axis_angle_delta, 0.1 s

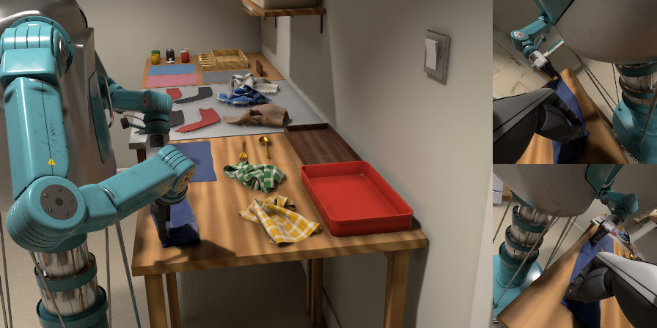R 244 -168 27, -9 0 -100, 0 100 0, 0, tips 14 42 126, 16 53 126, 6 45 63. L 237 98 28, -8 0 -100, -4 100 0, 0, tips 12 -39 125, 16 -52 126, 6 -45 63. Base. Camera 240 -1253 603, 17 92 -37, 98 -19 -3

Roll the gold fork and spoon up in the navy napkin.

right position: 0.0 -0.2 0.1; rotation: 0.00 1.00 0.00 0.6; gripper: 0.0; thumb: 0.1 1.3 -0.4; index: 0.2 -1.5 -0.5; middle: 0.0 0.0 0.0
left position: 0.1 0.3 0.0; rotation: 0.00 0.89 -0.45 1.1; gripper: 0.0; thumb: 0.5 -2.3 -0.8; index: 0.4 2.3 -1.0; middle: 0.0 0.0 0.0
base: 0.0 0.0 0.0
